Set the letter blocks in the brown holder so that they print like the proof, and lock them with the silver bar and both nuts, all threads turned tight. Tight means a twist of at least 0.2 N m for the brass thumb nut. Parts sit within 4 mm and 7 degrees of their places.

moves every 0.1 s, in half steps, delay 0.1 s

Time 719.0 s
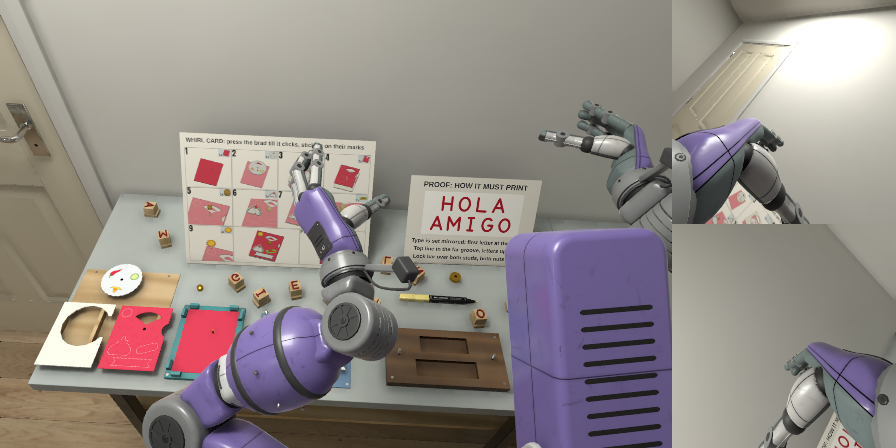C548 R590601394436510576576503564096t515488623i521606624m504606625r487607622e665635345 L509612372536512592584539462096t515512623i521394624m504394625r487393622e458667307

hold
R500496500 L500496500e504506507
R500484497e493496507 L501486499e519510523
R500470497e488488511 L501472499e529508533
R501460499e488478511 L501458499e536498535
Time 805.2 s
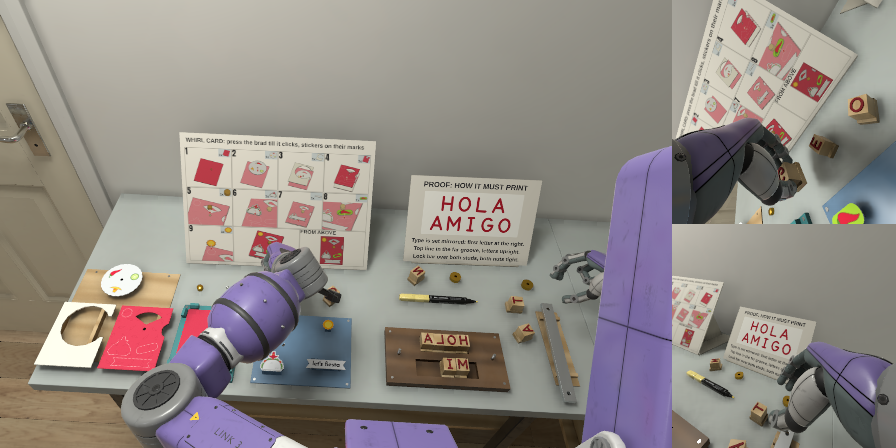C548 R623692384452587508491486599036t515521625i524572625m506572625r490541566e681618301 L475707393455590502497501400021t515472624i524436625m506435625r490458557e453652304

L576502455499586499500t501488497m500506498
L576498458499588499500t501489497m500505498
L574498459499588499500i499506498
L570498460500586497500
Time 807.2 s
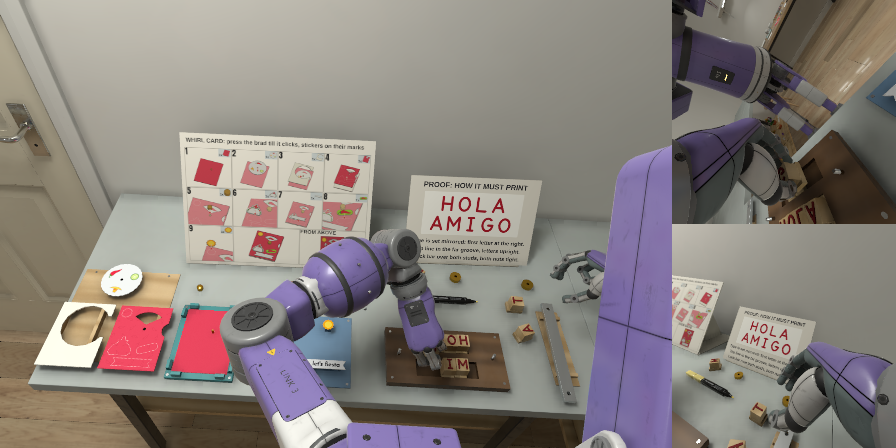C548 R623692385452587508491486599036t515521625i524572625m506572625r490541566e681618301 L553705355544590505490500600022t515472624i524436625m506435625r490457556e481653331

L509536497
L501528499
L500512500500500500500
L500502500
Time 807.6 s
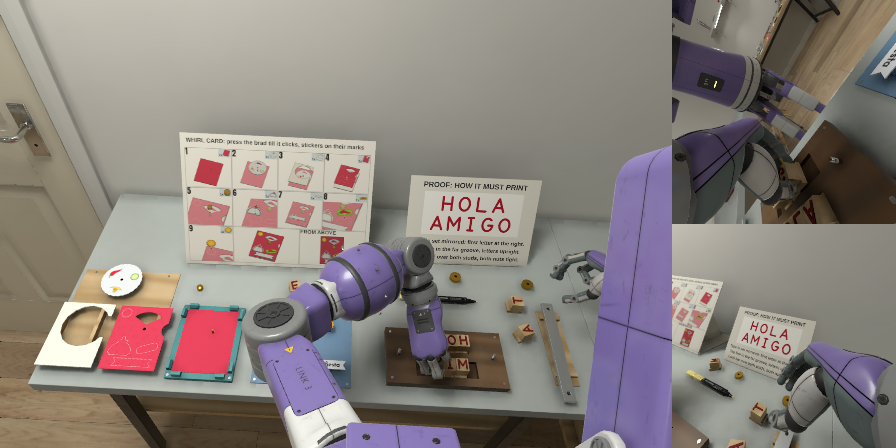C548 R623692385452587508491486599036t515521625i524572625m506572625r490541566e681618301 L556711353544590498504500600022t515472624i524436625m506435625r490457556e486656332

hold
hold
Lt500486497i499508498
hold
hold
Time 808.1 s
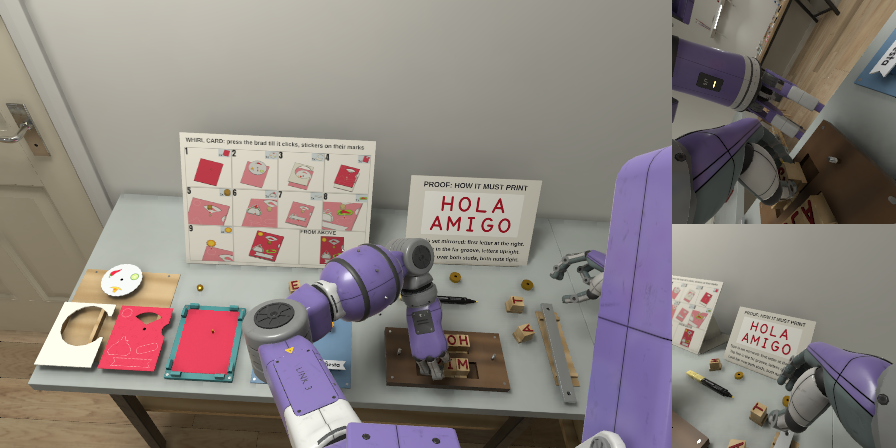C548 R623692385452587508491486599036t515521625i524572625m506572625r490541566e681618301 L556711353544590498505500600022t514472624i524436625m506435625r490457556e486656332

Lt501487496i499507498m500506498
Lt502488497i499506498m500505498
Lt502490497
Li499505498
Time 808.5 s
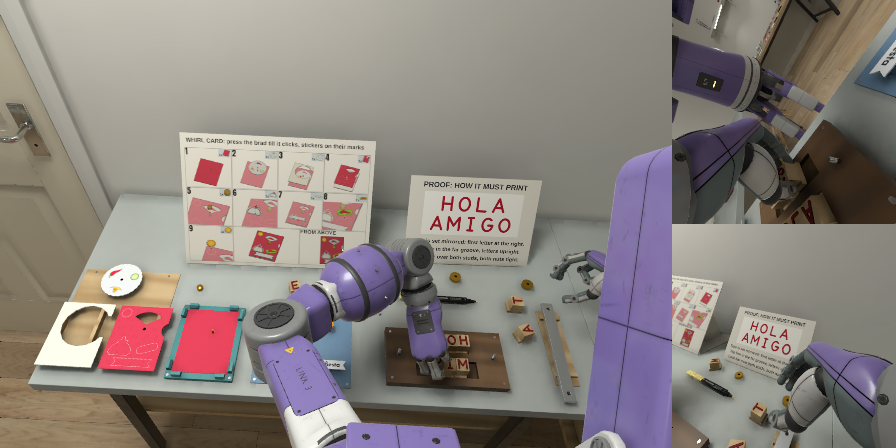C548 R623692385452587508491486599036t515521625i524572625m506572625r490541566e681618301 L556711353544590498505500600022t514472624i524436625m506435625r490457556e486656332

Lt501489497
L501502499500494500500t501487496i499506498
L504504496497488500500t501484496i499508498m500506498
L504506496497488500500t501483495i499509498m500507497
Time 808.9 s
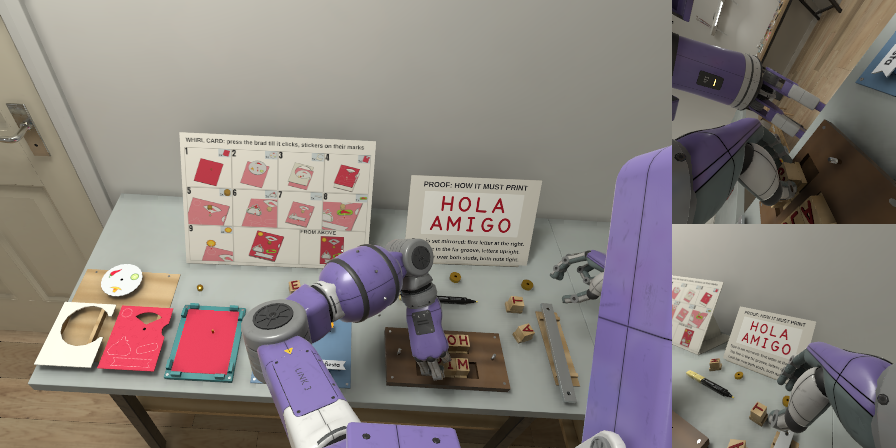C548 R623692385452587508491486599036t515521625i524572625m506572625r490541566e681618301 L557712353544590499502500600022t514472624i524436625m506435625r490457556e486656332

L503506497
L500510500
L500510500500498500500t502485496
L500510500
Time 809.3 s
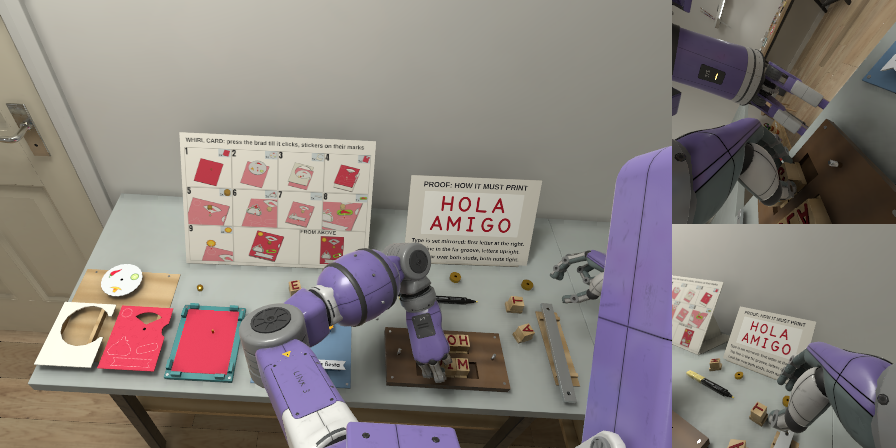C548 R623692384452587508491486599036t515521625i524572625m506572625r490541566e681618301 L557713353544590500498501600021t514472624i524436625m506435625r490457556e485657331

L500510500
L500510500t502486496i499507498m500506498
L500510500
hold
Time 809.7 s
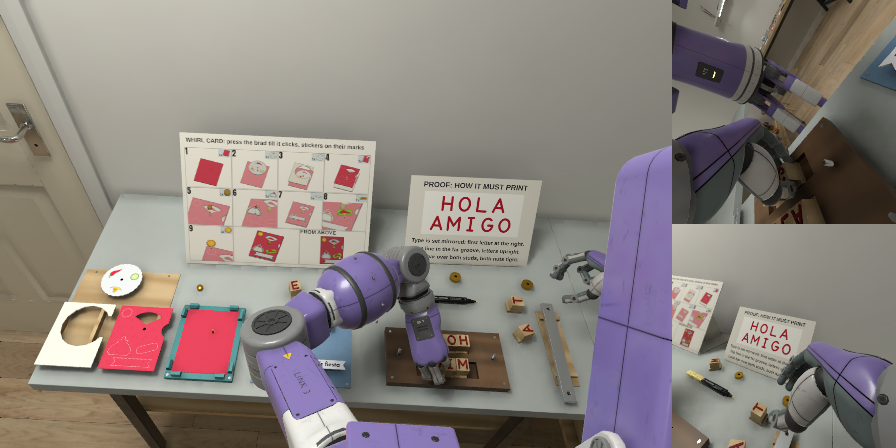C548 R623692385452587508491486599036t515521625i524572625m506572625r490541566e681618301 L557715353544590500497501600021t514472624i524436625m507435625r490457556e485658331

L500500500
hold
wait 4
R500496503 Lt502487497
R500482511 Lt501494499i499503499m500503499
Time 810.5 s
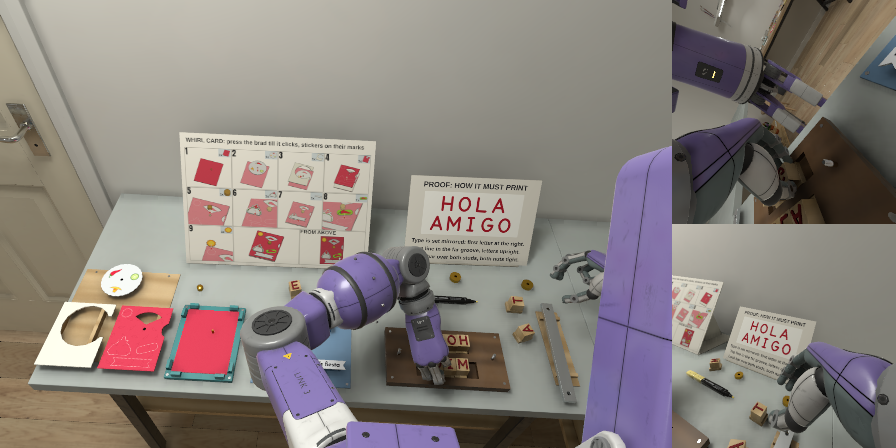C548 R623692384452587508491486599036t515521625i524572625m506572625r490541566e681618301 L557715353544590500497501600021t514472624i524436625m507435625r490457556e486658331

R502470526 Lt500501500i500499500m500499500
R502484548e491530520
R503510564 L500500500t500501500i500498500m500498500
R502522559 Lt500502500i500498500m500498500
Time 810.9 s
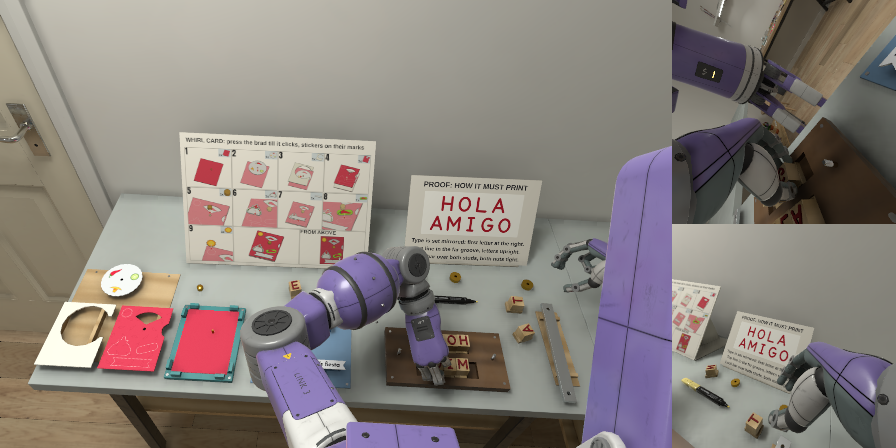C548 R623688390452587508491486599036t515521625i524572625m506572625r490541566e680619302 L557715352544590501497501600025t514474624i524435625m507434625r490457556e485658331

R502518545 L499494501t500503500i500497500m500497500
R501510521 L500474500i500496500r500500501
R501502507 L503452500t501501500m500498500r500501505
L510444502500490500500t501503500i500495500m500496500r500501505
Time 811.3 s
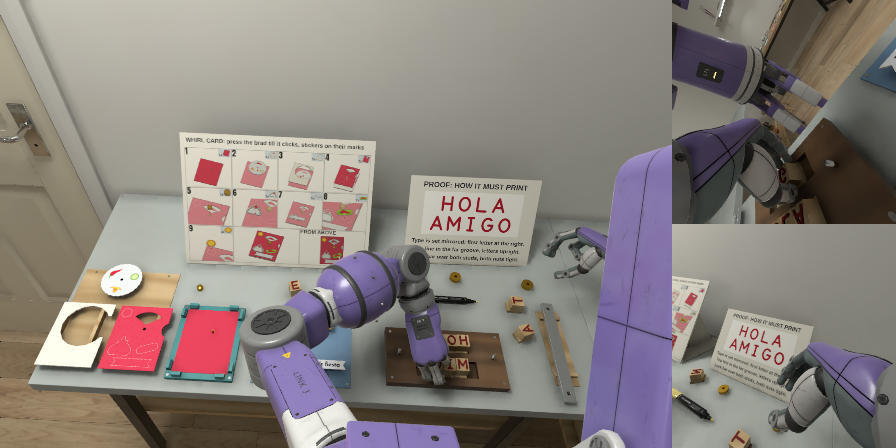C548 R623692399452587507491486599036t515521625i524572625m506572625r490541566e677626308 L557713353544590501497501600030t514476624i524432625m507431625r490457556e485658331

L521450505500476500500i500497500r500501505
L541470508500456500500r500501505
L558490511500440500500r500501504e489504491
L570502513500426500500m499500500r500501503e492510491
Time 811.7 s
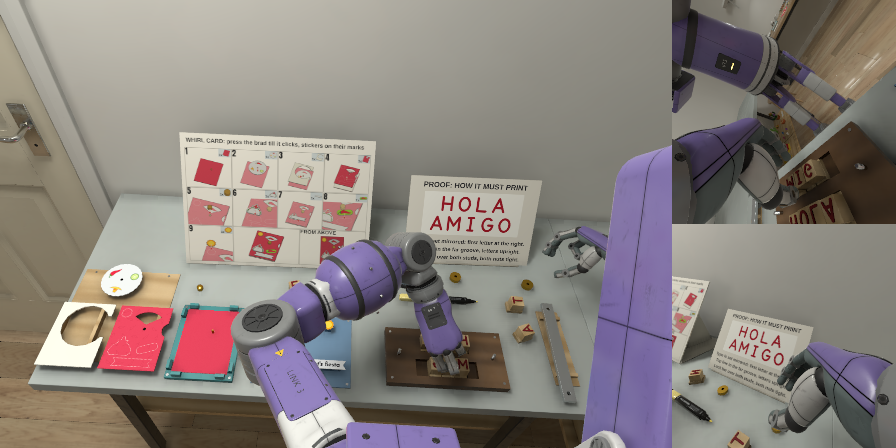C548 R623692399452587508491486599036t515521625i524572625m506572625r490541566e677626308 L562704354543590508480500598037t515479624i524428625m507427625r490459563e483655331

L580502517501416499500e496510493
L585504516501412499500
L586502517501414499500
L585502516501416499500e542526506
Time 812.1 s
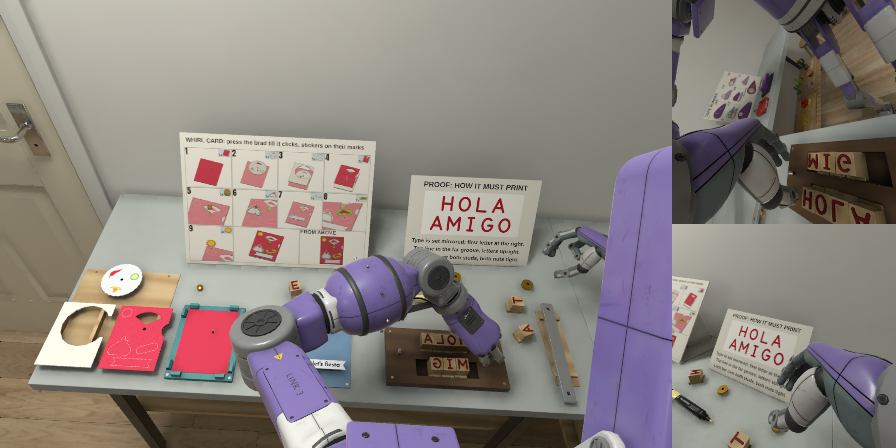C548 R623692399452587508491486599036t515521625i524572625m506572625r490541566e677626308 L575704358533590528436500577037t515479624i524428625m506427625r490460566e483657330

L586500517501416499500e562540504
L586502517501416499500e583552500
L585500519501418499500
L577500520501424499500
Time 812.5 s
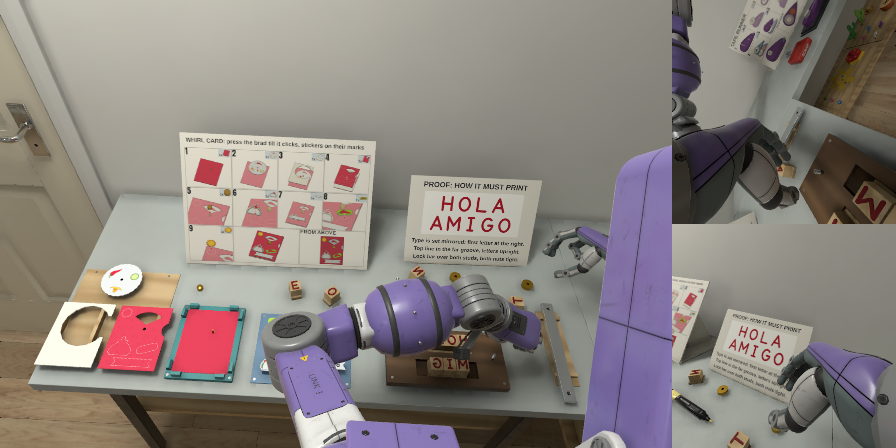C548 R624692399452587508491486599036t515521625i524572625m506572625r490541566e677626308 L593705362508590542402499520037t515479624i524428625m506427625r490460566e495664331

R500500500 L562502518501436499500
L542512512503456500500
L525520506503472500500
L513518502503486500500
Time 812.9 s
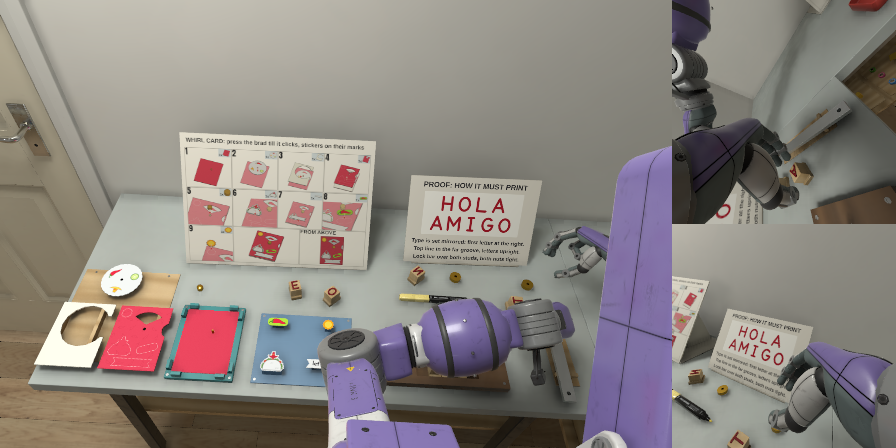C548 R624692399452587508491486599036t515521625i524572625m506572625r490541566e677626308 L606705366489590542403500475037t515479624i524428625m506427625r490460566e515672330

L504508501
hold
hold
hold
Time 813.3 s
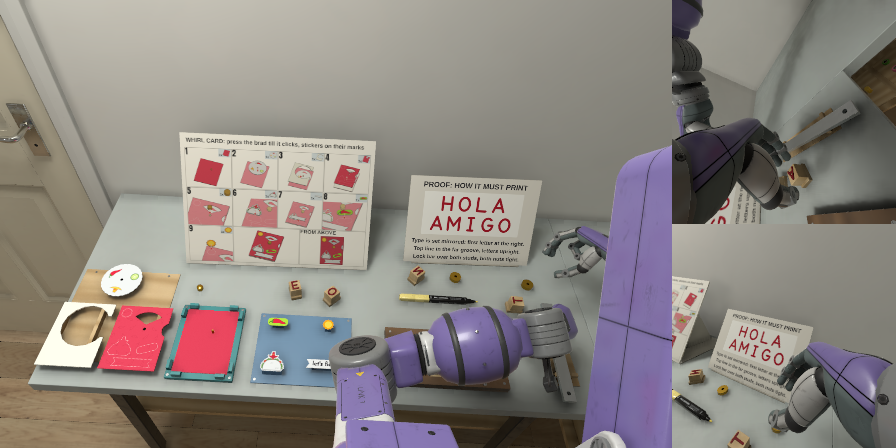C548 R623692399452587508491486599036t515521625i524572625m506572625r490541566e677626308 L607707366487590542405500469037t515479624i524428625m506427625r490460566e518673328

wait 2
L510514513499498501500
L518528524
L518534527500498500500
L509532521t500497500i500503500m500502500
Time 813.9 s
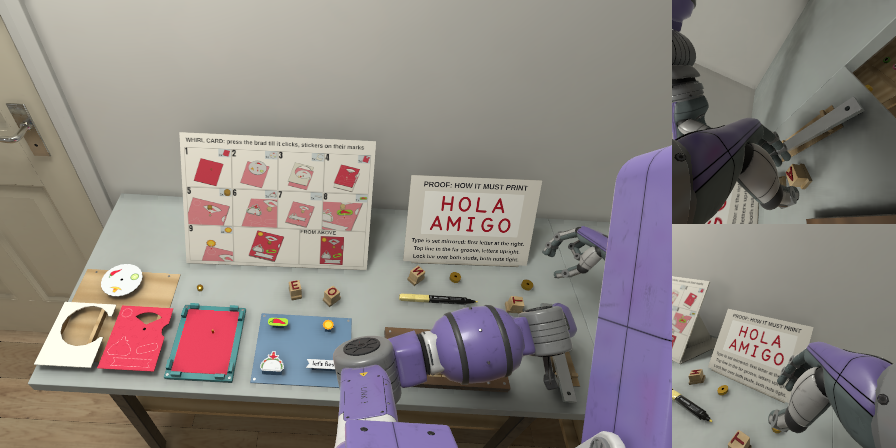C548 R623692399452587508491486599036t515521625i524572625m506572625r490541566e677626308 L609710369486590541405499468037t515479624i524428625m506427625r490460566e520673328

L503530517t500495500i500505500m500508500
L498526513i500505500m500504500
L498516507500500500500t500496500i500505500m500504500
Lt500496500i500505500m500504500
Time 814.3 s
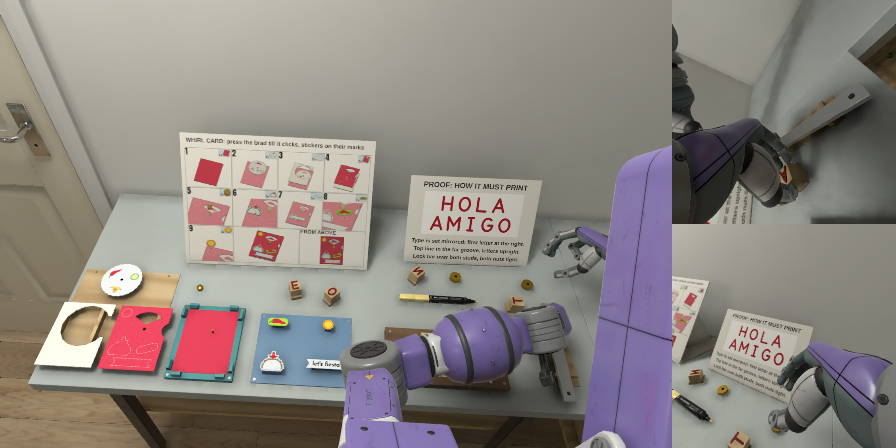C548 R623692399452587508491486599036t515521625i524572625m506572625r490541566e677626308 L610717372486590541405500468028t515475624i524432625m506433625r490460566e522674327

Lt500496500
Lm500501499
Lt501486496i499506498m500504498r500500498
Lt502477492i498511496m500509496r500500497
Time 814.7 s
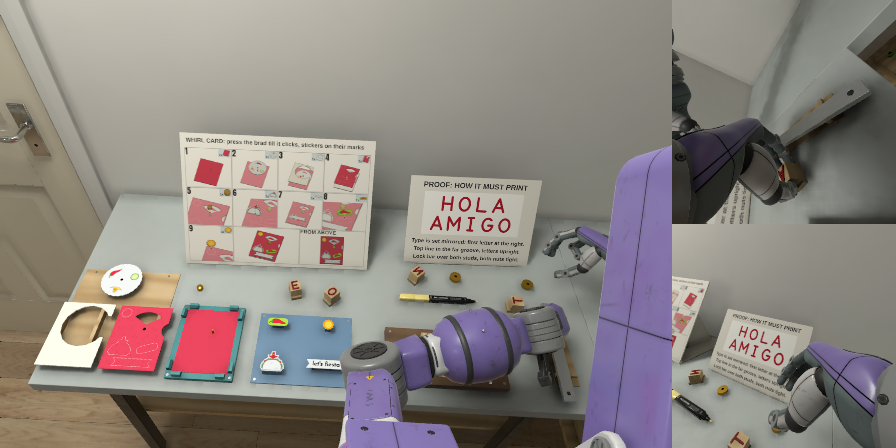C548 R623692399452587508491486599036t515521625i524572625m506572625r490541566e677626308 L610717373486590541405500468024t515474625i524435626m506435625r490460566e522675327

L500496500t502481494i498509497m500508497r500500497
L499476499i499511497m500509497r500500497
L496454499500506500500t502483495r500500497
L487448493500520500500t502484495r500500497
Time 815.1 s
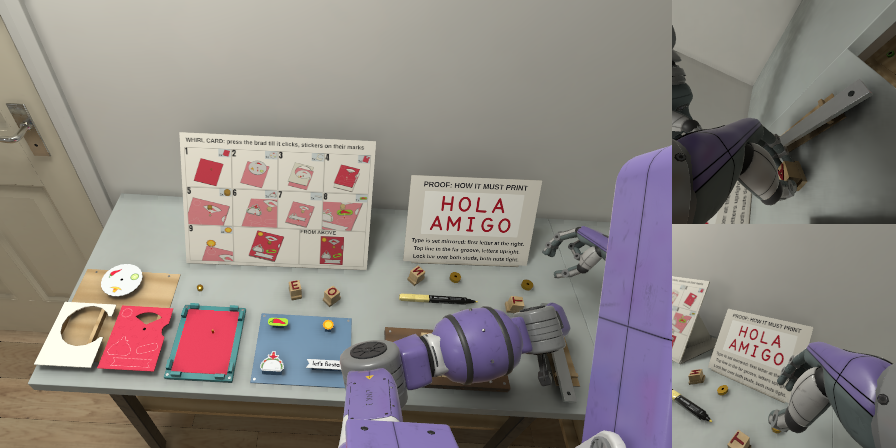C548 R623692399452587508491486599036t515521625i524572625m506572625r490541566e677626308 L610716373486590541405500468021t515471624i524435625m506435625r490460562e522674327

L476458487500536500500i498510497r500500497
L464476480499552499500t502485496m499508498r500499497
L455488474499568499500t502485496i498508498m499507498e415460521
L450496474500576500500t502486496r500499498
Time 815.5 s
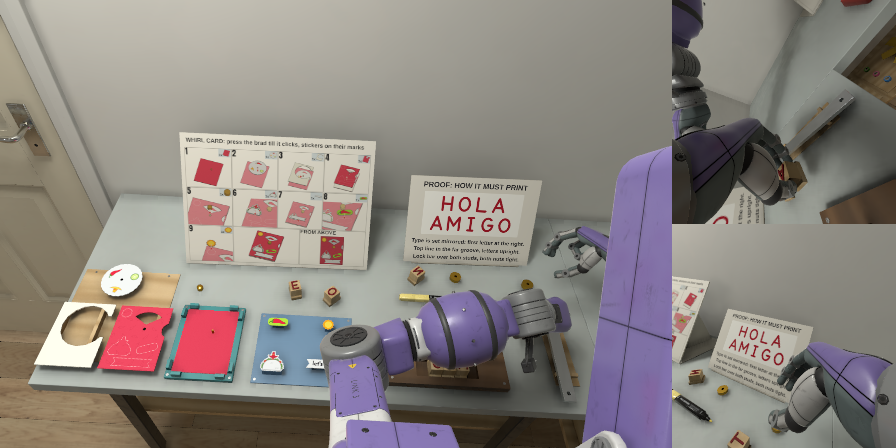C548 R624692399452587508491486599036t515521625i524572625m506572625r490541566e677626308 L607707371494590544401500486021t515471624i524436625m507435625r490460559e512669331

L447498474499582501500i499508498m500506498r500499499
L445498472497582500500t501487497
L447496474499584499500t501488497r499499499
L448496472499584499500i499507498m500505498r499499499
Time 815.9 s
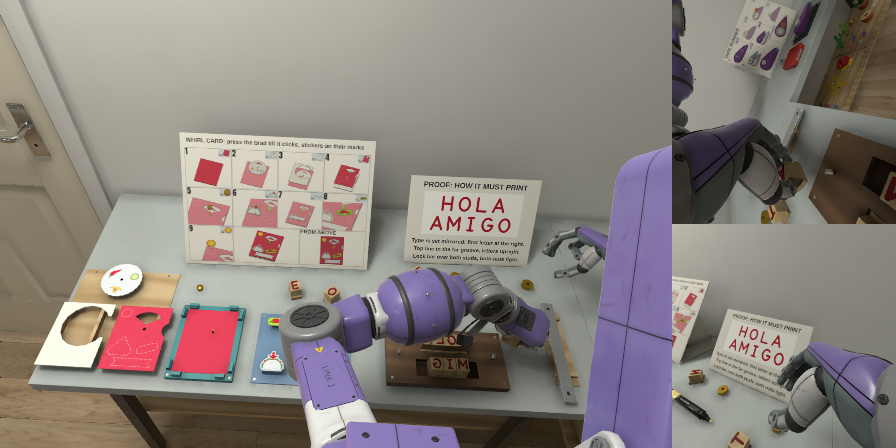C548 R623692399452587508491486599036t515521625i524572625m506572625r490541566e677626308 L596706364520590539411499546022t515472624i524436626m506435625r490458557e497660334

L450494474499582499500t501488497
L450494474497584500500t501489497r500499500
L452496474499582501500i499506498
L458498477499574501500
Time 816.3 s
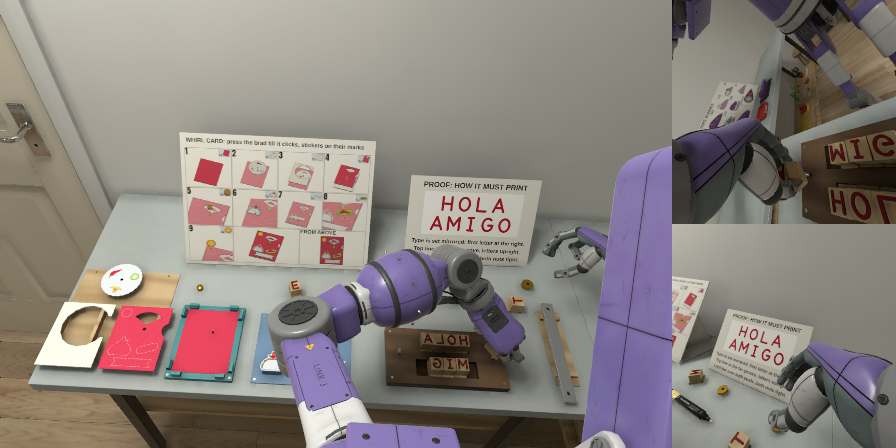C548 R623692399452587508491486599036t515521625i524572625m506572625r490541566e677626308 L586705357539590521453500588022t515472624i524436626m507435625r489457556e495658335

L462500481499564501500
L472510485499548501500t501487497i499507498
L482522490500534500500m499505498
L490532493500520500500t501486496
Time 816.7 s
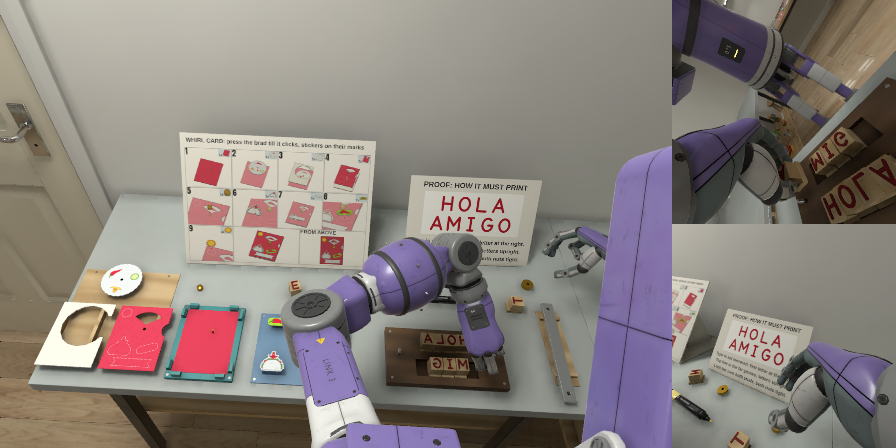C548 R623692399452587508491486599036t515521625i524572625m506572625r490541566e677626308 L578705353544590501496500600022t515472624i524436625m507436625r489457556e500656337

L496534499
L499524501
L500510500
hold
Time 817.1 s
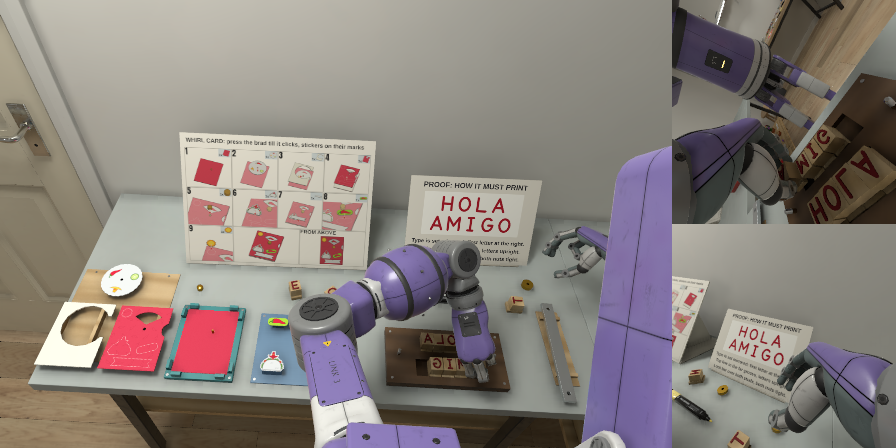C548 R623692399452587508491486599036t515521625i524572625m506572625r490541566e677626308 L577711352544590497505500600022t515472624i524436625m506435625r489457556e502658336

hold
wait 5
L499502499501500501500
L497504500501498504500
L494506500503498506500
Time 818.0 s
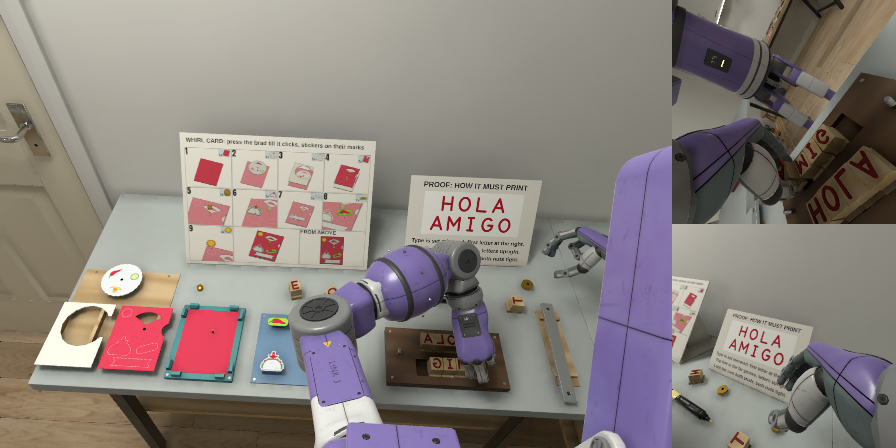C548 R623692399452587508491486599036t515521625i524572625m506572625r490541566e677626308 L577711352544590498505500600022t515472624i524436625m506435625r489457556e502658336

L496508501
L497510500501500501500e499496501
L500510500
L500510500
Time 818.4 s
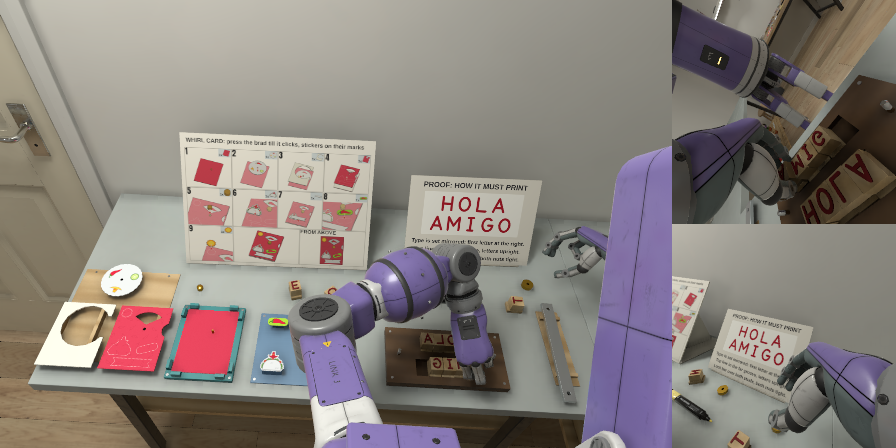C548 R623692399452587508491486599036t515521625i524572625m506572625r490541566e677626308 L576713352542591499504499600022t515472624i524436625m506435625r489457556e502658336

L500512500
L500512500
L500510500
L500508500
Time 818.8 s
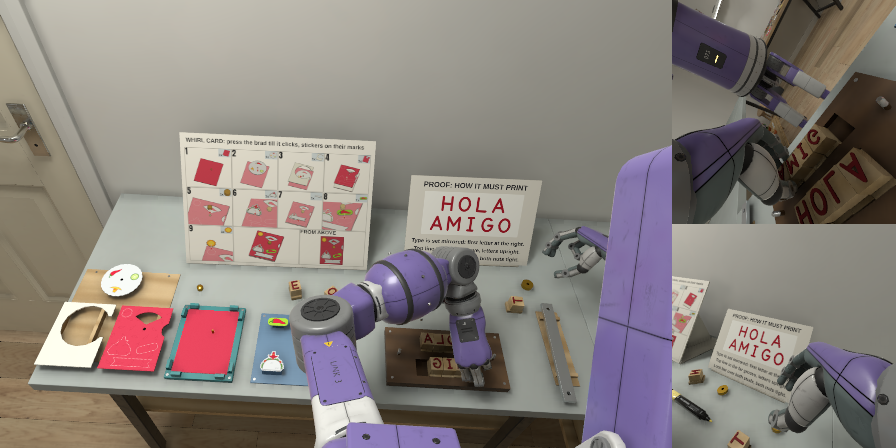C548 R623692399452587508491486599036t515521625i524572625m506572625r490541566e677626308 L576715352542591499504499600022t515472624i524436625m506435625r489457556e502659336

L500500500t500486496i499508498m500506498
Lt501485496
hold
hold
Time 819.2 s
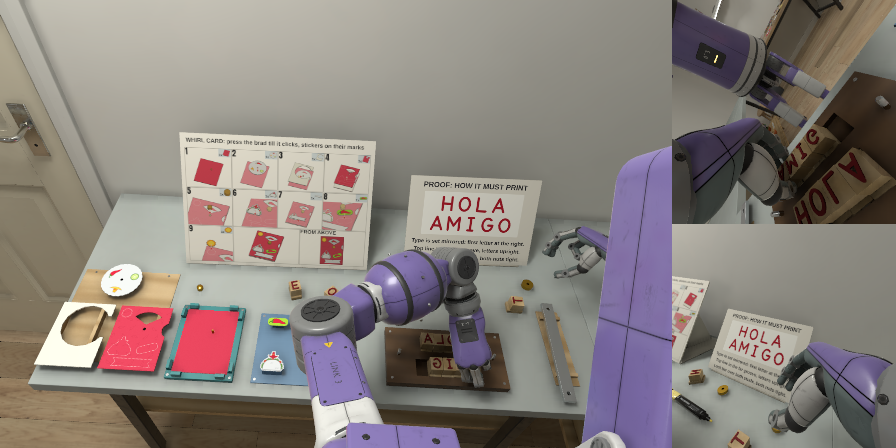C548 R623692399452587508491486599036t515521625i524572625m506572625r490541566e677626308 L576716352542591499504499600021t515472624i523436625m506436625r489457556e502659336

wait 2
Lt501488497i499506498m500505498
Lt500496499i500502499m500502499
Lt500501500i500499500m500499500
Lt500501500i500499500m500499500
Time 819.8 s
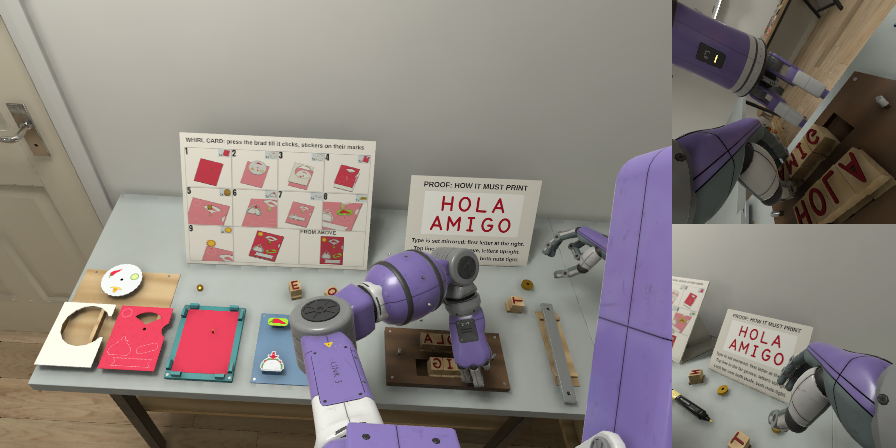C548 R623692399452587508491486599036t515521625i524572625m506572625r490541566e677626308 L576716352542591499504499600022t515472624i523436625m506435625r489457556e502659336

Lt500501500i500498500m500498500
Lt500502500i500498500m500498500
Lt500504500i500494500m500496500r500501501
Lm500496500r500502505
Li500495500r501503506
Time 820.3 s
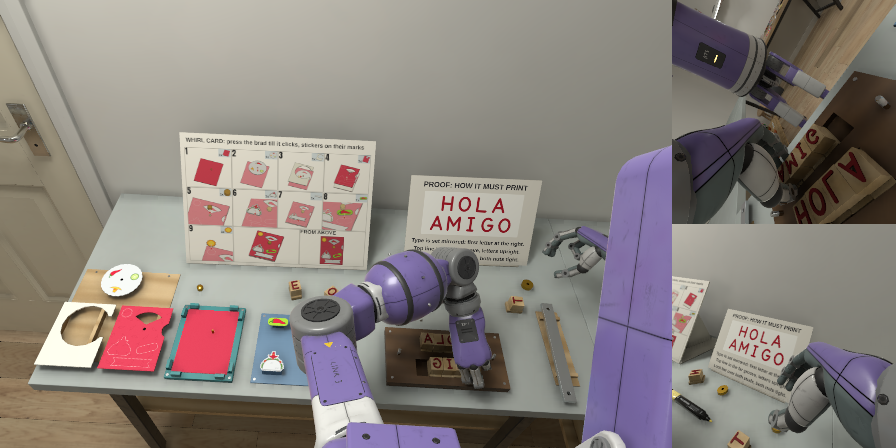C548 R623692399452587508491486599036t515521625i524572625m506572625r490541566e677626308 L576716352542591499504499600029t514476624i524432625m506432625r490457556e502659336

Lr501502506
Li500499500r500501505
Li500501500
Lr500500502
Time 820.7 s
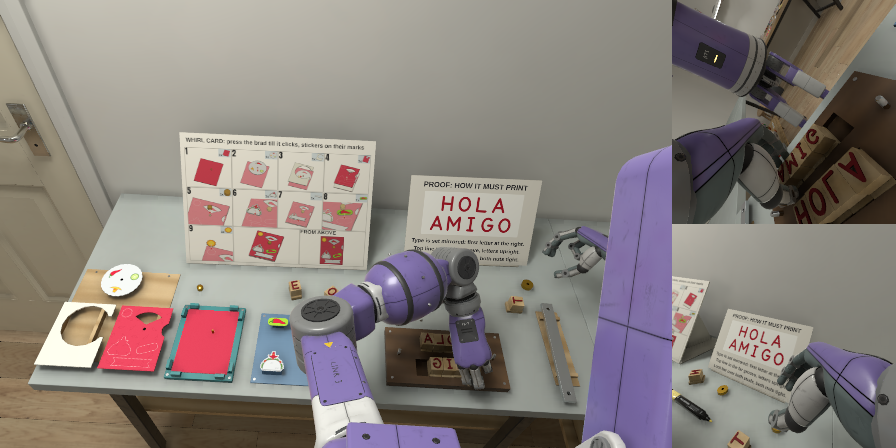C548 R623692399452587508491486599036t515521625i524572625m506572625r490541566e677626308 L576716352542591499504499600035t514478624i523428625m506429625r490460564e502659336

L500498500r500500501
L500496500r500500501
L500474500
L497452500500498500500t501501500i500498500m500498500
L489442505500488500500
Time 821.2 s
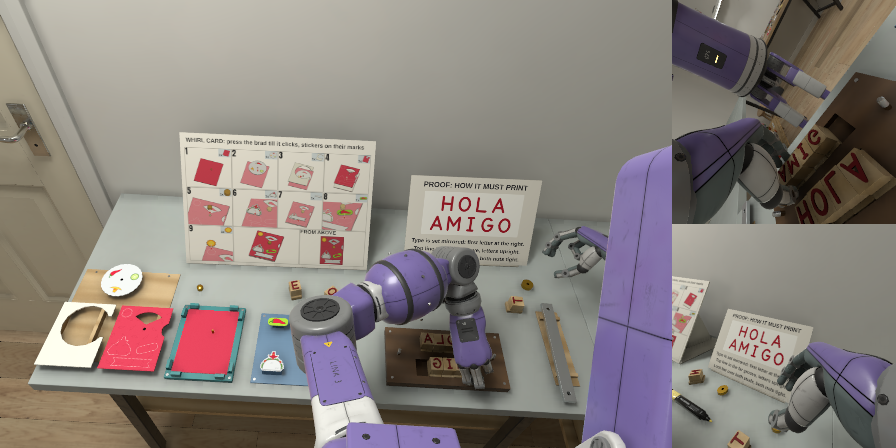C548 R623692399452587508491486599036t515521625i524572625m506572625r490541566e677626308 L576714352542591499504499600034t514478624i523429625m506429625r490460566e502658336

L473450512500474500500i500499500
L451472522500454497500
L434492530500436494500e396498458
L420502535500422494500e384498443
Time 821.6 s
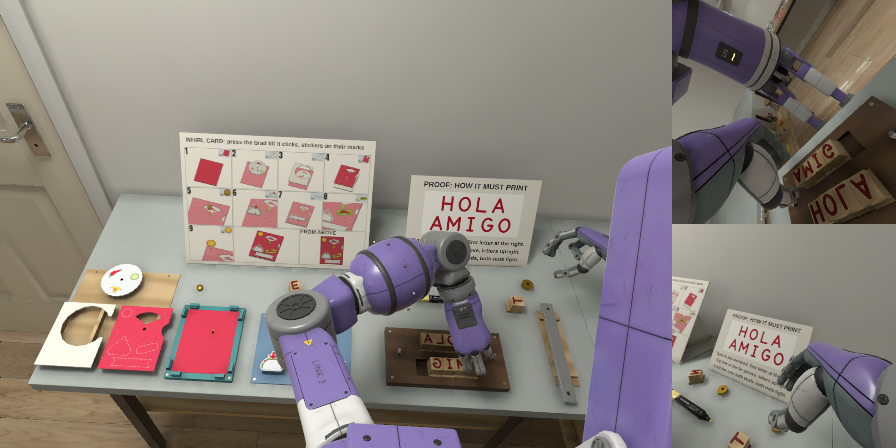C548 R624692399452587508491486599036t515521625i524572625m506572625r490541566e677626308 L571704355541591508485498599037t515479624i523427625m506427625r490460566e491655335

L414502541502412493500e383494430
L411504544503408494500
L414504544504410496500
L414504544504410496500
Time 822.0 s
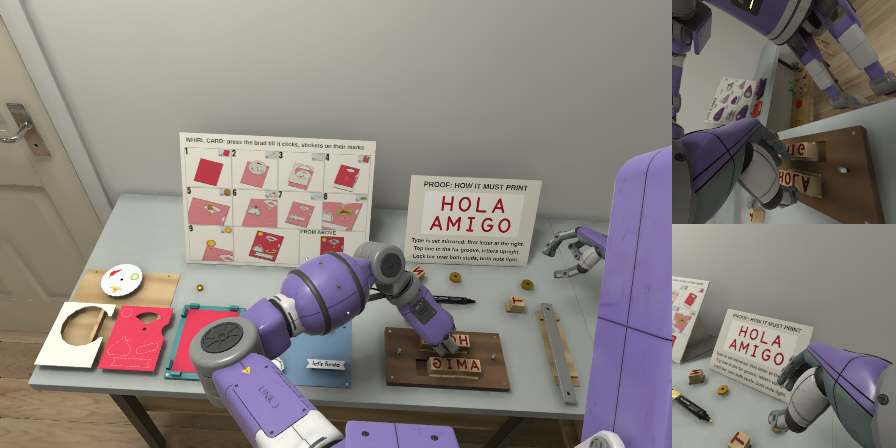C548 R623692399452587508491486599036t515521625i524572625m506572625r490541566e677626308 L553704364532589532431499572037t515479624i523427625m506427625r490460566e468654321

L414504544507412496500
L414502546507410499500
L417502547506410497500
L420502547506410497500
